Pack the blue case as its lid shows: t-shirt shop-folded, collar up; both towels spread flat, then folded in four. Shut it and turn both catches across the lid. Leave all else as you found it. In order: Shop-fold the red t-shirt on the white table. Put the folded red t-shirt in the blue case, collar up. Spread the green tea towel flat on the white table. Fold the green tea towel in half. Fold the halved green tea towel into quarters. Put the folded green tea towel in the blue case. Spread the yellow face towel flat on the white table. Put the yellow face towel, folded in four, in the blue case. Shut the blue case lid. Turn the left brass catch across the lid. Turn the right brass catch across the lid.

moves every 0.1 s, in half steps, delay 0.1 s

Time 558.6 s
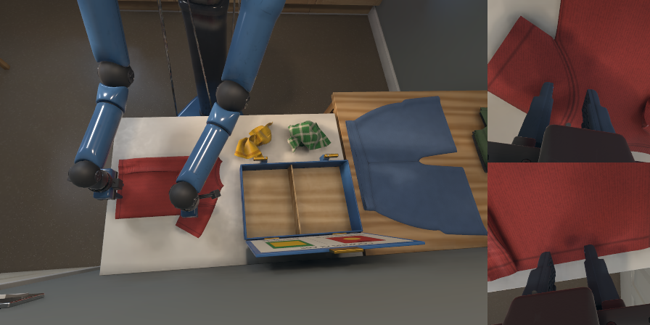C572 R401730296500600500505500400035e412666375 L469729282500600500494500600035e502657353

R502464479 L502464487
R502466480 L501466489
R501468483 L499468490
R502470485 L500472494
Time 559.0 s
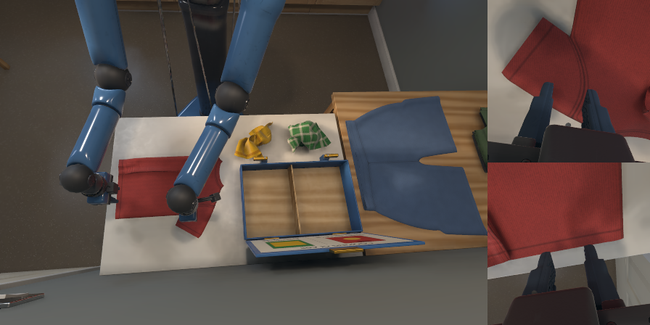C572 R401721291500600500505500400035e412663370 L470721278500600500494500600035e502655351

R500472487 L501472496
R501476489 L501474497
R501478491 L501478497
R500480494 L499482498
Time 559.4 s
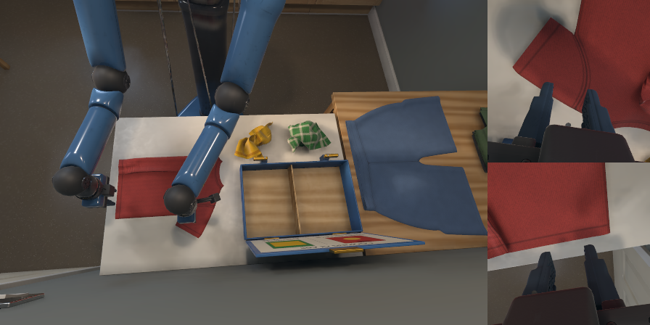C572 R402716288500600500505500400035e412662367 L470715277500600500494500600035e502654350

R500484494 L500484500
R499490496 L500490500
hold
hold
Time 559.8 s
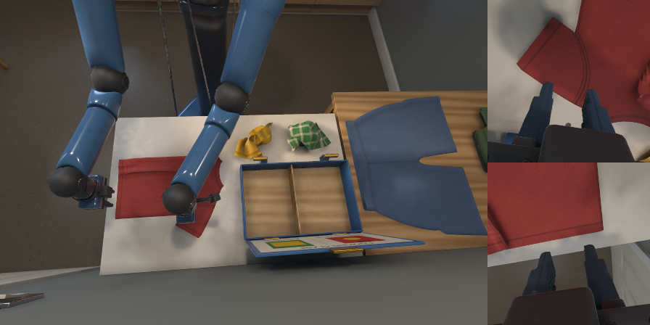C572 R402712286500600500505500400035e412661365 L470712277500600500494500600035e502654349

hold
R501504502 L498504501
R500518500e500518500 L498516501e500518500
R500534500e499536498 L501532502e500536500
R500542500e500544500 L501542502e500544500
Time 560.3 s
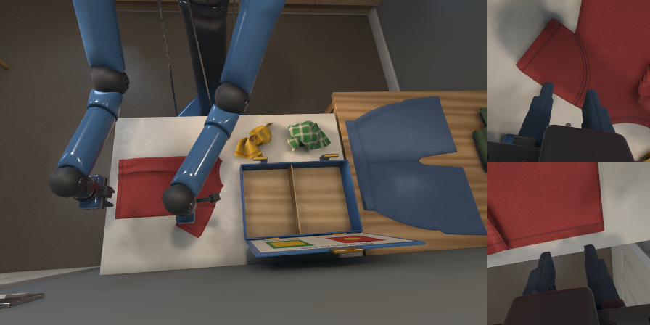C572 R402714287500600500505500400035e412662366 L469714277500600500494500600035e502655349

R500540500e500542500 L499542498e500540500
R500534500e500538500 L500534500e499538498
R500518500e499522498 L500516500e500522500
hold
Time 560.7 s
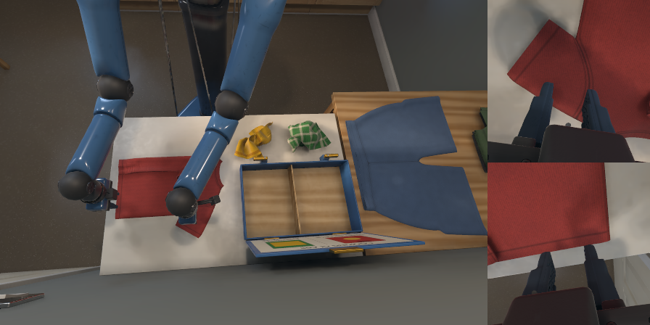C572 R401723286500600500505500400035e412671366 L469723277500600500494500600035e502664349

hold
hold
hold
R501500496500500500496 L501502496500506500500
